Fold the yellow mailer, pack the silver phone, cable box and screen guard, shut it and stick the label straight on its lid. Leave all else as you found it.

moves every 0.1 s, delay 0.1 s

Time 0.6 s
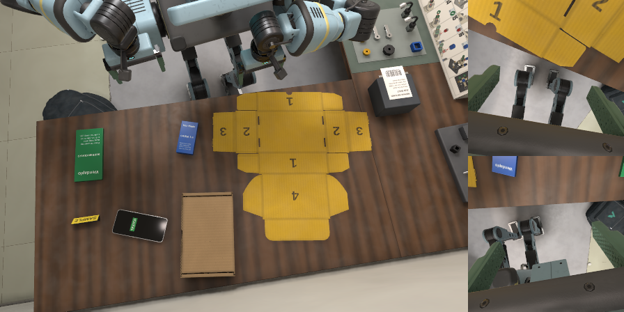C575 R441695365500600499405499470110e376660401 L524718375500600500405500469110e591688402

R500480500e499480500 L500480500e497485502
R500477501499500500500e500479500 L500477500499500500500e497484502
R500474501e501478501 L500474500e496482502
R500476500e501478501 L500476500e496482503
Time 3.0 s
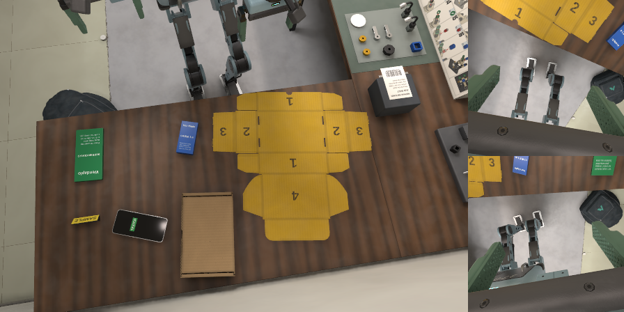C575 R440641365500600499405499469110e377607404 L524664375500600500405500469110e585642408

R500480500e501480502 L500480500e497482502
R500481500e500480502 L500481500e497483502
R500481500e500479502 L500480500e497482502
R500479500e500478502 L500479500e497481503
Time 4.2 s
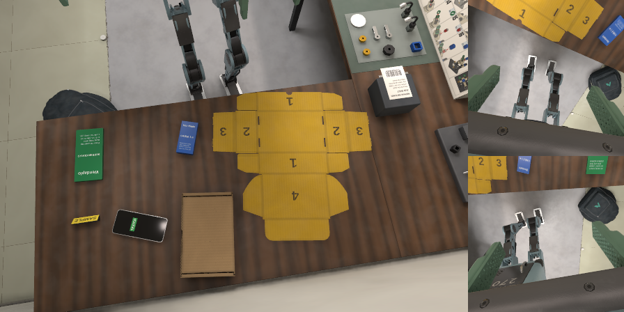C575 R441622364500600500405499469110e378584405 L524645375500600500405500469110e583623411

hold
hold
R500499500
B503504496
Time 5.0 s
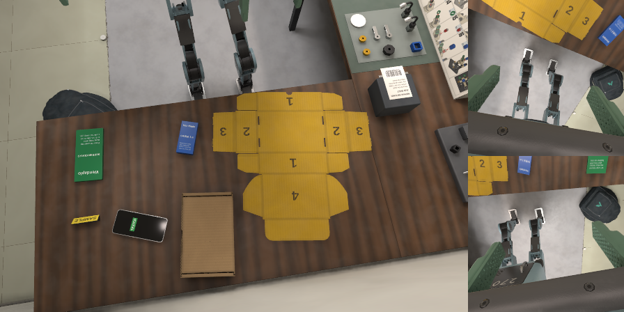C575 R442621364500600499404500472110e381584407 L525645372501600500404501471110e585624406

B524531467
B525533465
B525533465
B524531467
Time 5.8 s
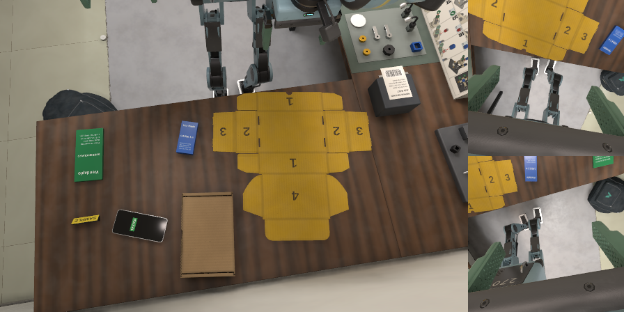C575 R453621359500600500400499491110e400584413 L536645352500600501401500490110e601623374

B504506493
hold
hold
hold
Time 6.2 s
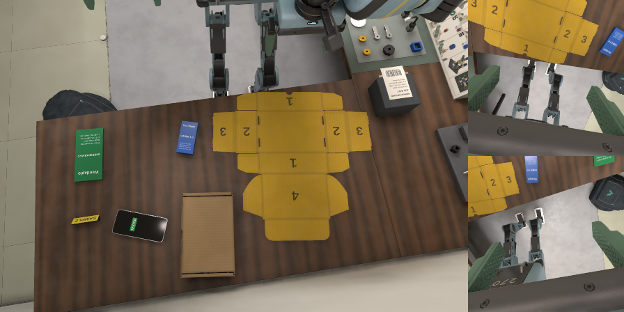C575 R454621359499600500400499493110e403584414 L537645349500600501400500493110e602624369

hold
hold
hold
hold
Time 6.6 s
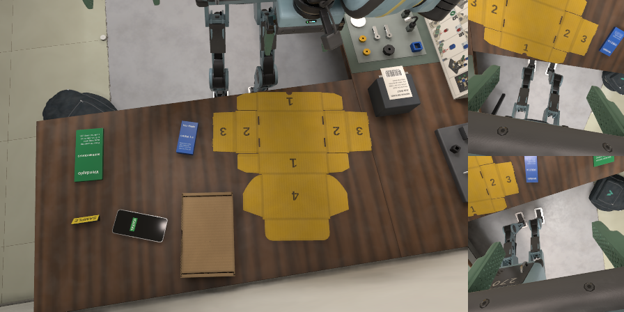C575 R453621359500600500400499493110e402584414 L537645349500600500400500492110e602623370

hold
R500500500500501499500
R500501499500502498500
R499501499500504497500
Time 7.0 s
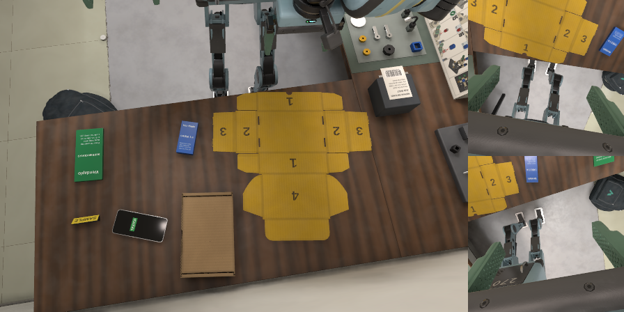C575 R453621359500600500400500494110e402585414 L537645349500600500400500492110e602623370

R498502498499507495500
R498502498499509493500
R498502497499511492500
R497502496500513490500e490507508
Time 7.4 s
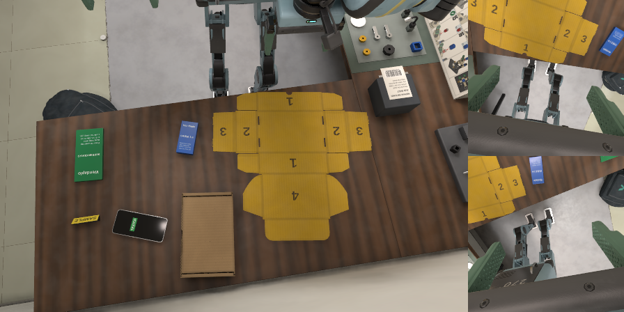C575 R453622358507600498400507503110e400586415 L537645349500600500400500492110e602623370

R497502496500515488500e488508510
R498502495500518486500e485511509 L500500500
R498502494501519484500e484514509
R497503493503521482500e483517509
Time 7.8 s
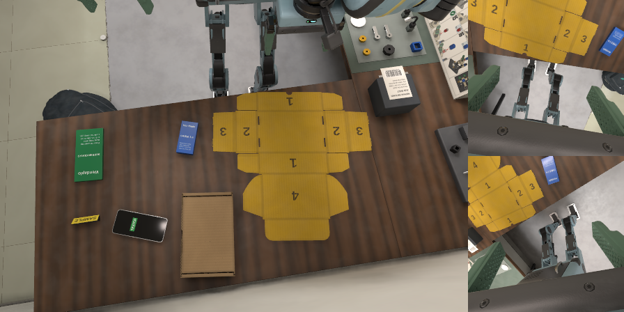C575 R452623356524597494406525525110e394590419 L537645349500600500400500492110e602623370

R497502492504522480500e482519510
R498500490505523479500e482520510
R498499489507525477500e482523509
R497499488509525475500e481526509
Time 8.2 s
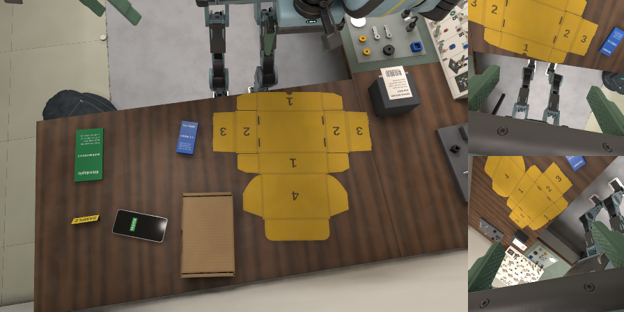C575 R451623353549587488431547555110e387598423 L537645349500600500400500492110e602623370

R496498487511525472500e481529509
R496497486514525470500
R496496484517525469500
R496495483519524467500
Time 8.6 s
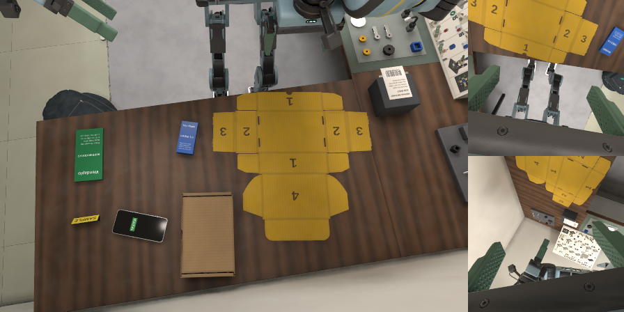C575 R449623347574564477479553582110e379611427 L537645349500600500400500492110e602624370

R495496482521522465500e486538504
R494495480524520463500e489537502
R493494479527518461500
R493496478529515459500
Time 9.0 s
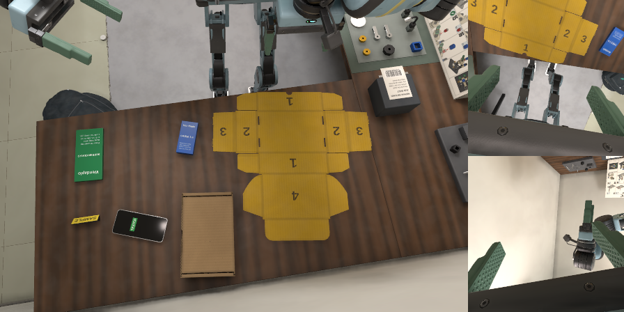C575 R447620339589530464531521593110e373626428 L537645349500600500400500492110e602623370

R493497477531512458500
R493500475533509457500
R494503473534506456500
R497508472535503456500
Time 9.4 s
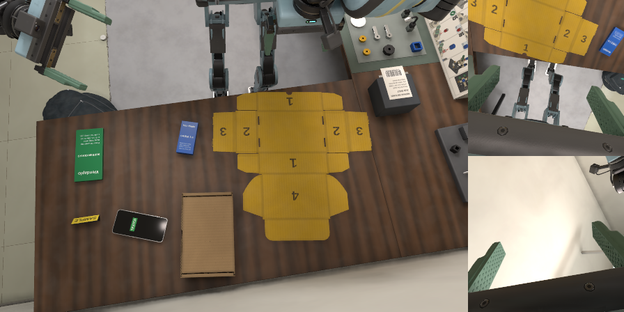C575 R444619329587492452539454579110e371643426 L537645349500600500400500492110e602624370

R501511471536500456500
R507511470539498453500
R513524466544494450500 Le503495502
R520529464548491447500
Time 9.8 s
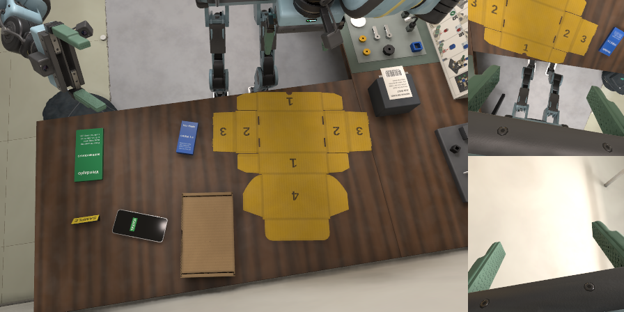C575 R445622319576470442500411545110e372639422 L537644349500600500400500492110e601625369

R529534463550489446500
R538539466550488449500
R544535474545487455500
R547530482541487462500
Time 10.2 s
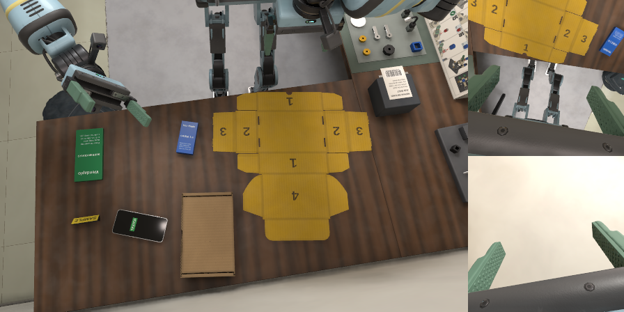C575 R456634306562465430436425481110e379628404 L537645349501600500400501493110e602624369

R547529484541487465500
R548531484542489468500
R549535485543490471500
R552541487544492475500
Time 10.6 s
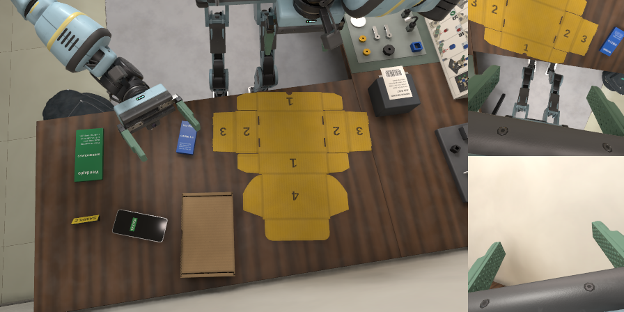C575 R477647299560479423420493440110e392625386 L537645349500600500400500492110e602624369

R552548489544495483500
R550552493540498491500
R546552499536499497500
R543551506534499500500
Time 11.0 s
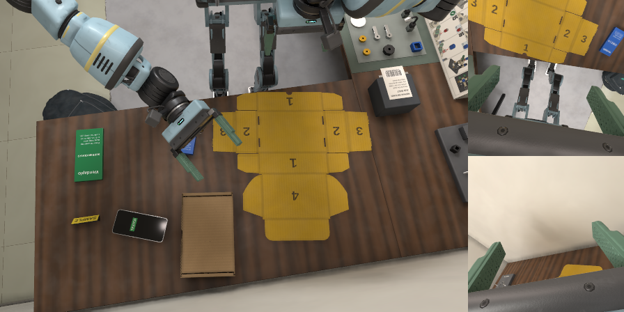C575 R499667294564512424431552450110e408623372 L537645349500600500400500492110e602624369

R540547511531500503500
R535544515528500506500
R529541514526503513500
R524545514525507522500 Le498511495
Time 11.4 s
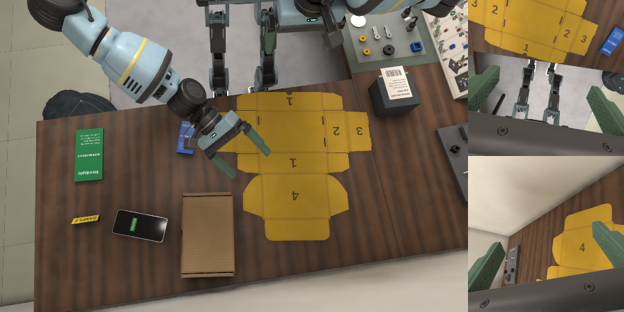C575 R516687299570540441436571471110e419627365 L537644349500600500400500492110e603621371

R521543510523509531500e501534492
R518534505521510540500 Le498506496
R517521500519512547500e501505499
R517525502520512553500e499506499 Le501494502
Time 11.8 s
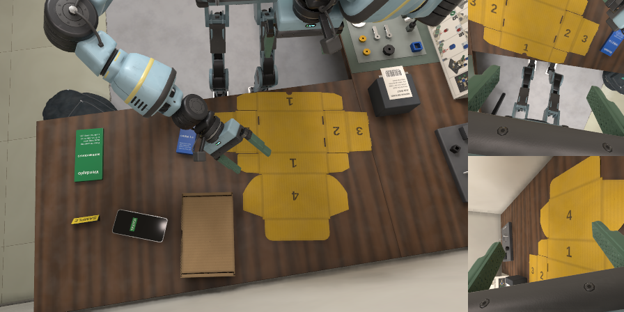C575 R518706305575550456438575479110e419639362 L537646349501600501400501492110e602625369

R518531503520514557500
R520519498519514561500e503501498 Le501495502
R521523500519516563500e504508498
R524510496517516565500
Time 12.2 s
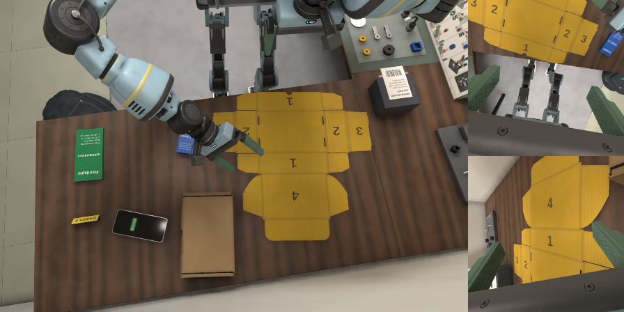C575 R514716309574558464434572480110e419641361 L537645349500600501400501492110e602625369

R521522501520516568500
R520523500520516570500
R524516498519516569500
R526512497
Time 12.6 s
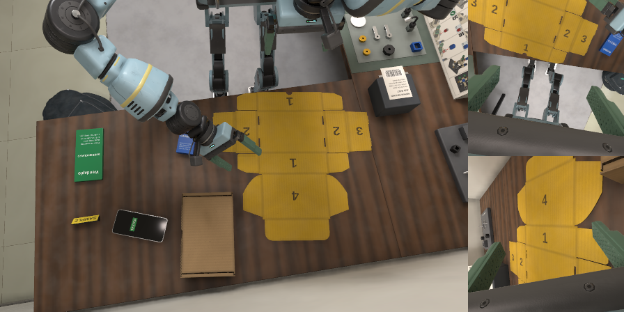C575 R512718309573559466433571480110e419641361 L537645349500600500400500493110e602623370

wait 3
R520505502517516570500
R514495508516515571500
R503480518514513573500
R490462530512511576500
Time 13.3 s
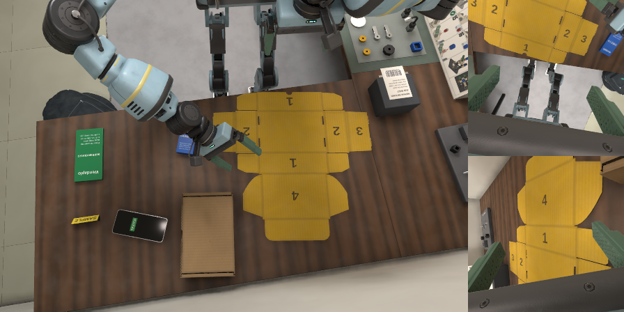C575 R512717309573559466433571480110e419640361 L537645349500600500400500492110e602624370

R485446533507512574500
R488436532500513571500 Le504489502
R488437533496514568500e509481504 Le506488500
R490446530493515565500 Le505493496
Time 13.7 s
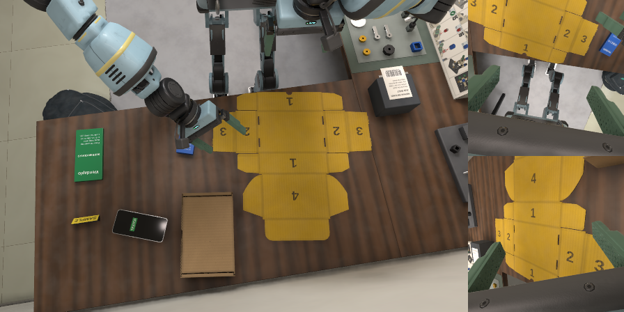C575 R497702322563574476423557473110e416615376 L537645349500600501400500492110e601625371

R469451513483519561500
R444439497471521552500
R433422495465519538500
R437410505469511523500
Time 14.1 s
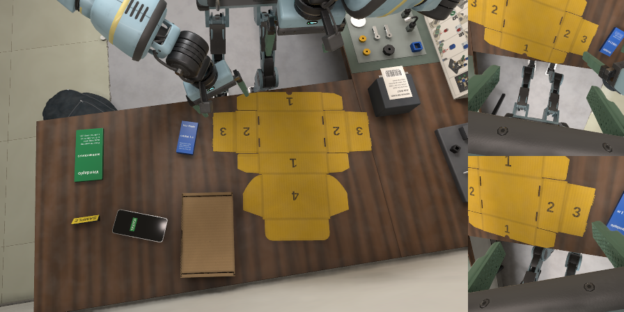C575 R495690342525596489409520465110e415611377 L537645348500600501400500492110e602624370

R454433525486499511500
R466453531497493507500
R469457528498493507500
R471460527498494506500
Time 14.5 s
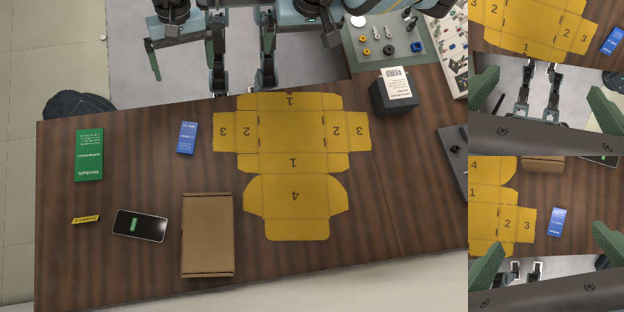C575 R473660348502591459406488469110e399607395 L537645349500600500400500493110e602624370

R478468523498495505500
R485478516499496504500
R492489508
hold
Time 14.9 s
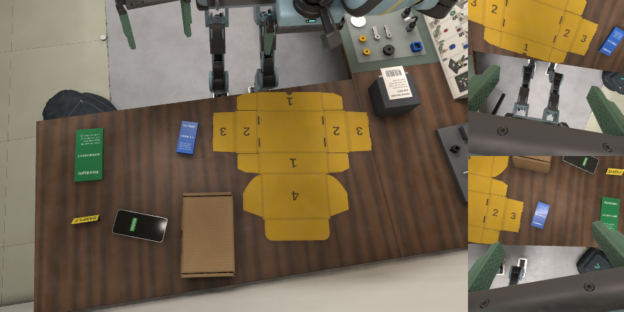C575 R464646358498590456410480462110e392607406 L537645349500600500400500493110e602624370

hold
hold
hold
hold
hold
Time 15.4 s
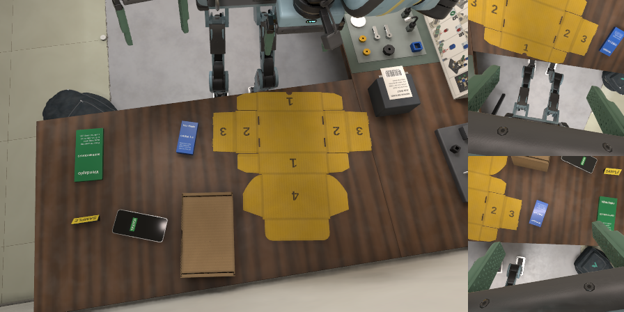C575 R463645358498590457410480462110e392608406 L537645349500600500400500492110e602624370

hold
hold
R499499500
R498499499
R498499499
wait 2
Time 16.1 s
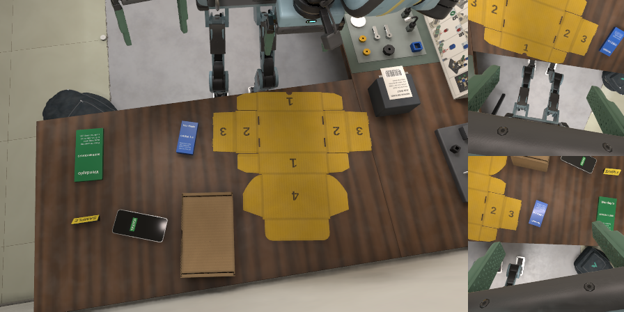C575 R462645358498590457410480462110e391608406 L537645349500600500400500493110e602624370

R499499501499500499500
R490497503498499496500
R478494506497497491500
R464490510495495486500
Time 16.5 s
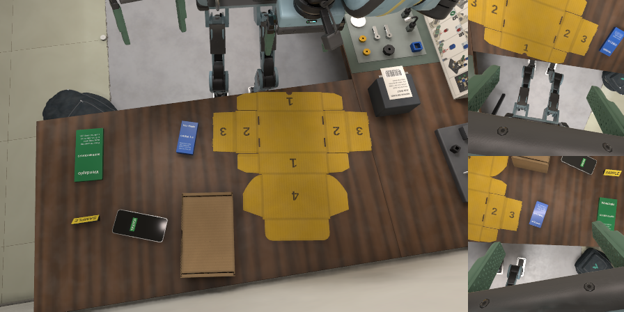C575 R461644358500590455409481462110e389610408 L537645349500600500400500493110e602624370

R453487513493494482500
R449486514492494480500
R449486514492494480500
R449487514492494480500
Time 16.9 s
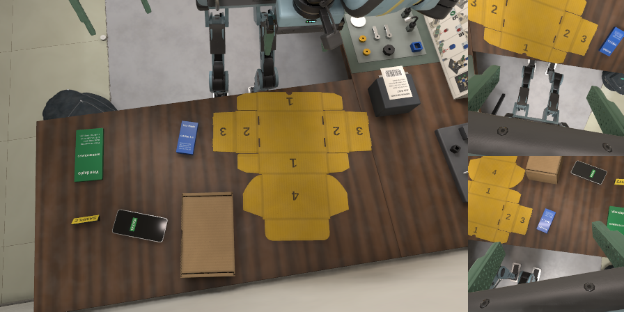C575 R443639363527581448411501455110e373638422 L537645349500600500400500493110e602624370

R453489514493494481497
R467499512497494481500
R483512509501493482493
R504527505506492483500
